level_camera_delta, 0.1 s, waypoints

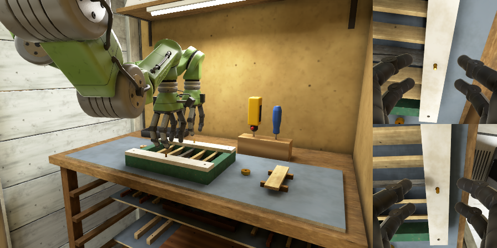R -54 197 728, 1 100 0, -52 0 -86, 56, tips 18 -36 147, 18 36 147, -18 36 147, -18 -36 147. L 18 199 892, -1 100 0, 43 0 90, 56, tips 18 36 147, 18 -36 147, -18 -36 147, -18 36 147. Base. Camera 310, 0 20 98, 100 1 0

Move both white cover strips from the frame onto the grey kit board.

R489501502501499501499t500501500i500499500m500499500r500501500 L510500496500511499501t500500500i500500500m500500500r500500500 B499500500
